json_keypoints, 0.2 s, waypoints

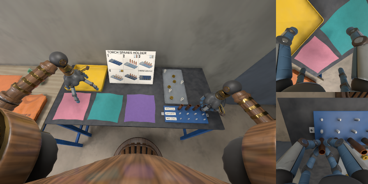R 447 -513 69, 0 0 -100, 71 71 0, 17, tips 0 -19 179, 19 0 179, 0 17 179, -18 -1 178. L 528 441 168, 0 0 -100, 0 -100 0, 195, tips 0 110 179, 110 0 179, 0 -110 179, -110 0 179. Base. Camera 103 2 847, 51 2 -86, 3 -100 0
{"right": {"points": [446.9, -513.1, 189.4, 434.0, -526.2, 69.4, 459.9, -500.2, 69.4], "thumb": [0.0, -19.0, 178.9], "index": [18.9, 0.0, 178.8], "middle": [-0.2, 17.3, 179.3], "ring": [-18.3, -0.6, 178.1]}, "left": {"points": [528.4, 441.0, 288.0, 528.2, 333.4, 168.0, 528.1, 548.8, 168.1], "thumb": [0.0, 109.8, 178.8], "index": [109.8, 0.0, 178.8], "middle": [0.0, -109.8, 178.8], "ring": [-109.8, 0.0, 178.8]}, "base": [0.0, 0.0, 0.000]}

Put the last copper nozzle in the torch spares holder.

{"right": {"points": [445.9, -512.2, 187.9, 437.3, -520.8, 67.9, 454.3, -503.8, 67.9], "thumb": [0.0, -20.1, 179.0], "index": [19.9, 0.0, 178.8], "middle": [-0.2, 18.4, 179.3], "ring": [-19.4, -0.6, 178.1]}, "left": {"points": [528.2, 441.0, 288.1, 528.2, 333.3, 168.1, 528.1, 548.7, 168.2]}, "base": [-0.2, -0.1, 0.000]}
